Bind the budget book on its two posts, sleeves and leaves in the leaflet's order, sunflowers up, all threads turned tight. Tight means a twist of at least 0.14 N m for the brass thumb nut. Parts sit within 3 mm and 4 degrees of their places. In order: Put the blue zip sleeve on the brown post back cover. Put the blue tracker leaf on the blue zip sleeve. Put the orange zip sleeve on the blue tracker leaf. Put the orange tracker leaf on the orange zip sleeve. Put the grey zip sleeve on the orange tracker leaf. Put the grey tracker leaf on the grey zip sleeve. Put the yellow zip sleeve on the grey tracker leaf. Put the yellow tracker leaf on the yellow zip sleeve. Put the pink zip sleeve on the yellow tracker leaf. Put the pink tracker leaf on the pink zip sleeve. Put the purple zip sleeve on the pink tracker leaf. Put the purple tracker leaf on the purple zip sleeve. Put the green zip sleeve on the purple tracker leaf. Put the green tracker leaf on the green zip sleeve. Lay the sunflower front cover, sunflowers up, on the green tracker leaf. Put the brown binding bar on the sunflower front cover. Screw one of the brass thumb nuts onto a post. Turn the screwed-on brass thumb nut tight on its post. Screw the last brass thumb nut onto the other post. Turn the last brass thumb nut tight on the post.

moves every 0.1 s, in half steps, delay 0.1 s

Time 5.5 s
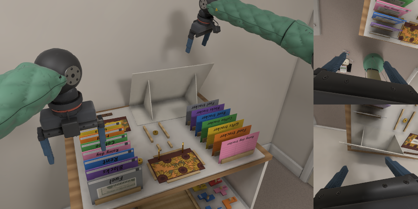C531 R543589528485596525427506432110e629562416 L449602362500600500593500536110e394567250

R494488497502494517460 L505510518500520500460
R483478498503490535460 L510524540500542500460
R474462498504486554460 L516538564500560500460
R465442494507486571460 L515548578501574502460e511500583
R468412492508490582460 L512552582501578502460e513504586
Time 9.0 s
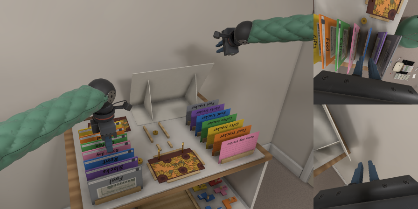C531 R570594529476559577490420559016e672535397 L455640410500600500537500407016e401578295

R485614392438498481500e506604553
R484602382439494480500
R481590372438490479500
R478578362438486477500e453528527
R481570367442484477500e448524526
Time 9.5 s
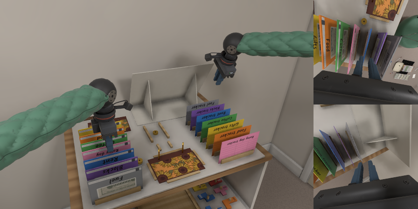C531 R566623498489595530474468591016e675554406 L456640410500600500537500407016e401577295

R487556396454486482500e454528525
R494552426467490486500e461534525
R499544464485496492500e470530521
R502534492e479524516
R502516499498500501500e482518512
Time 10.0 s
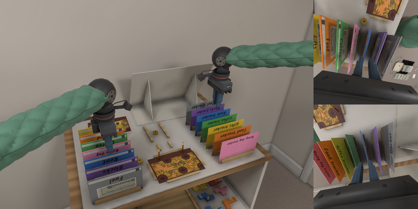C531 R563638478501600500463500593016e669558410 L455640410500600500537500407016e401578296

hold
R502496499
hold
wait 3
R503496496
R504494495 L504494498
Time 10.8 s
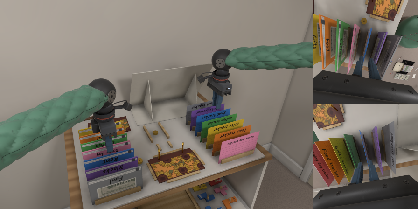C531 R563640478500600500463501593016e669559410 L455640410500600500537500407016e401578295

hold
L503494496
hold
hold
L498512501
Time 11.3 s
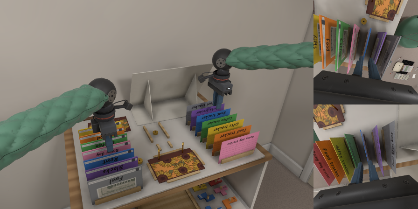C531 R563639477500600500463500593016e669559410 L456639410500600500537500407016e401577295

L495528503
L495536503500502500500
L497534499
L501530497e503514514
L501522497
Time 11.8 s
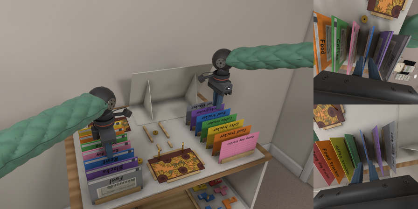C531 R563639478500600500463501593016e669559410 L454648411500600500536500407016e400581296

L502510499
L502502499
hold
hold
L501496497500500500484
hold
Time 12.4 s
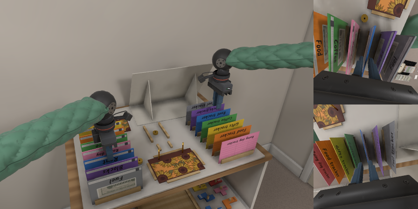C531 R563639477500600500463500593016e669559410 L454650411500600500536500407016e400582296

hold
hold
L502494499
L504472500
L512446501503500501500
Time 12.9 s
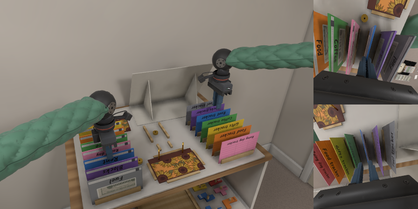C531 R563639477500600500463501593016e669559410 L454650411500600500536500407003e400582296

L530422504505500502500e514472517
L548412508509500504500e520462525
L560406511512500505500e525458530
L567410511515500506500e525462530
L571422509520500507500e523466526
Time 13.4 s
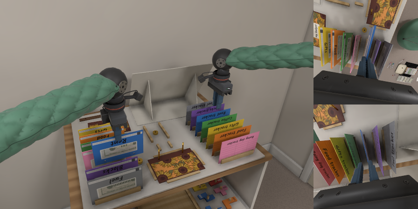C531 R564639477500600500463500593016e669559410 L465628413497600508536508407003e403572298

L572434507525500509500e523464522
L563464502531500511500
L555490497534500513500
L549506494534500513500
L547510495534502513500
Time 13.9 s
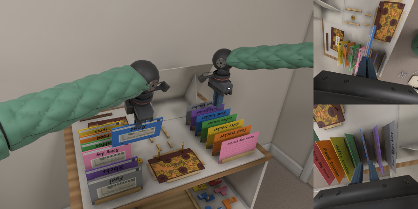C531 R564639477500600500463500593016e669559410 L483618414486593534534536413003e407564300

L547510495534502513500
L546510493534500513500
L546510493536500512500e515504528
L547514495537500514500
L546522496535500515500
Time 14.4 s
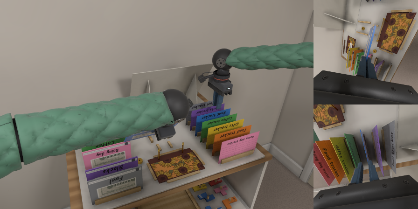C531 R564639478500600500463501593016e669559410 L495622414476574562527567431003e409563303

L545528499534500513500
L543536500534500513500
L542542502534500513500
L540548503536500512500e534542571
L540550503536500512500
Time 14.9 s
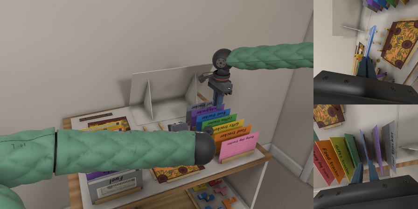C531 R564639478500600500463501593016e669559410 L506630414468550581518587454003e415569316

L540552503535500515500
L540554503534500513500
L538562502532500512500e546564573
L530566502526500511500e550560566
L519552501517500507500
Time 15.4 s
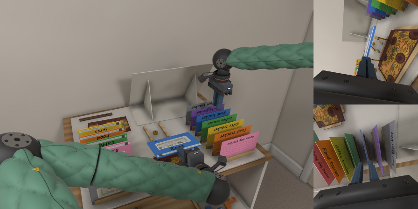C531 R564640478500600500463501593016e669559410 L518648416464515592505599486003e427583336

L509536500508500502500
L504518498503500501500
hold
hold
hold
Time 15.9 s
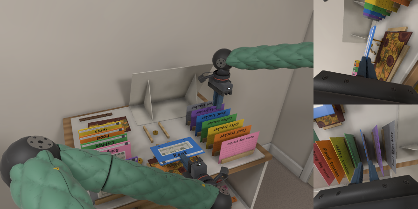C531 R564639477500600500463500593016e669559410 L520655416464509593503600492003e432591343

hold
hold
L496498497
L494498497
hold
hold
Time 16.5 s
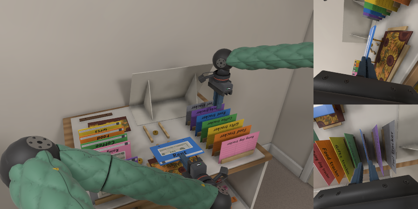C531 R564639478500600500463501593016e669559410 L519656416464509593503600492003e431591343

hold
R497504499 L501502497
R494512501 L500508496
R492520502502500499500 L498514496
R494522501 L496518497e506514506
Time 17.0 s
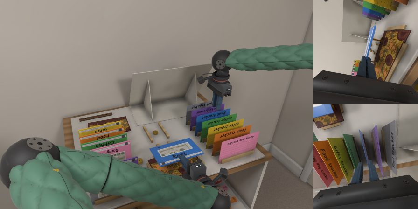C531 R563642478500600500463500593016e669560411 L519657416464509593503600492003e431592343

R497520499 L498524496497500499500
R499518498 L499528498494500497500
R498518496 L499530498492500498500
R498516496 L499532498492500498500
R499514498 L499526498494500497500e498518501
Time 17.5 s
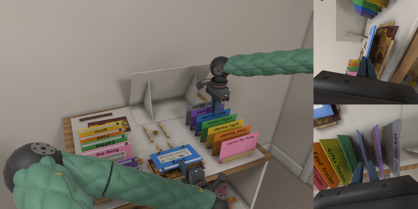C531 R562648479500600500463500593016e667563412 L519665416464514592504599487003e431596344

R499510498e483514507 L499516498496500497500e500510504
Re483508507 L499506498497500499500
hold
hold
hold
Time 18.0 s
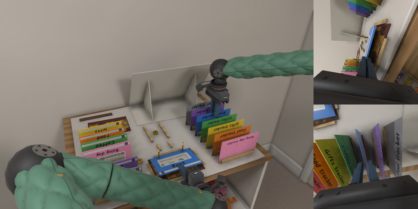C531 R562650479500600500463500593016e667563413 L519669416464517592506599484003e432598344

R499498498
hold
R498496496
R497496495
hold
hold
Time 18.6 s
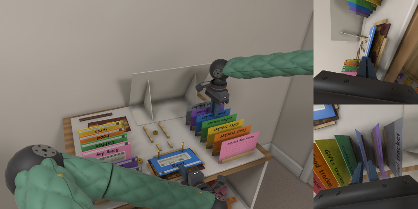C531 R562650478500600500463500593016e667563413 L519669416464517592506599484003e431598344

hold
R499496498500500500484 L499498498500500500513
hold
hold
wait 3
R498484496 L504494486
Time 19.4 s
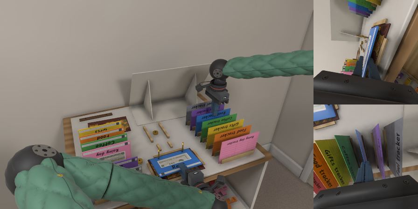C531 R562650478500600500463500593000e667563413 L519669416464517592506599484016e431598344

R495458496 L511492469
R483432489503500501500e482480496 L506476460496500497500
R465416478508500502500e476466493 L493450463490500494500e476468472
R452406469512500505500e473462492 L480428468483500493500e463448452
R444406464514500504500e470462491 L471418475478500494500e453440439
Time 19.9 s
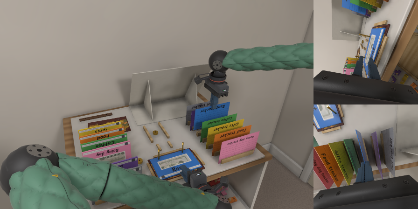C531 R558638477499600503463497593000e666557411 L520664410465521591508598480016e429595341

R446418459517500507500e474464489 L463420486476500490500e449440430
R445430453523500508500e483462486 L454426495473498487500e448440421
R452450444529500512500e493466483 L447434503471498488500
R460478438533500514500e502470483 L440446512468500488500
R472500440533500514500 L436464521468500488500
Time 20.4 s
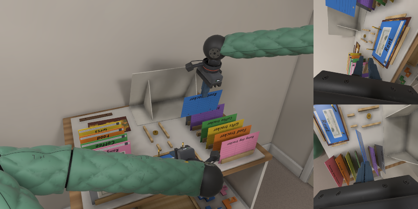C531 R544618465492597522464476590000e665544404 L509643407467545583517589458016e416577321

R478506442534500513500 L434476529470500487500
R479510441534500513500 L429488536468500488500
R478510439534500513500 L428492539468500488500
R478510439535498515500 L429494541469500489500e490492478
R478514439534500513500 L430494538469500489500
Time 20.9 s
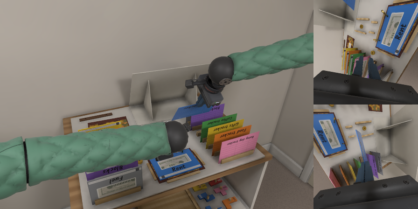C531 R538620450481585549469448579000e667537399 L492638414473569567526572436016e407572304

R478518443534500513500 L431494537470500487500
R478524446534500513500e452510517 L428494539470500487500
R477532449534500513500e443520524 L428494539469500489500
R476540452535500515500e429534534 L430492538469500489500
R476546456535500515500 L432492539471500488500
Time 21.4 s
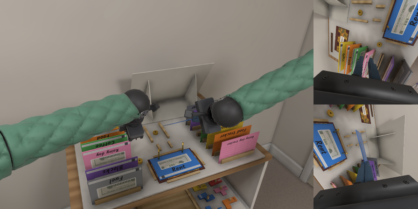C531 R530627433471559576478419554000e658536401 L470637426484590541533544417016e406571302

R476552456536500512500 L430490538468500488500
R474554457536500512500e410580549 L431492537469500489500
R474554457535500515500e418606554 L433490536469500489500
R478558460533500514500e414604547 L439494535472500490500
R482562467528500510500e410586531 L452504533478500494500
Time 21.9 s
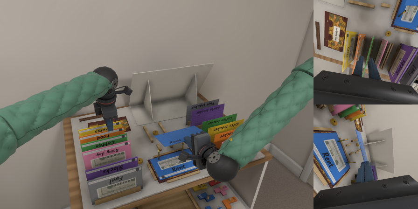C531 R523641421465526590490404524000e636554412 L450636437496599512536513408016e410573310

R484560475523500508500e421574522 L463514524485500494500
R491544487514500504500e448554512 L481520515
R496526493505500502500e473534508 L495514507498500501500
R503510496503500501500e488518504 L503504501
hold
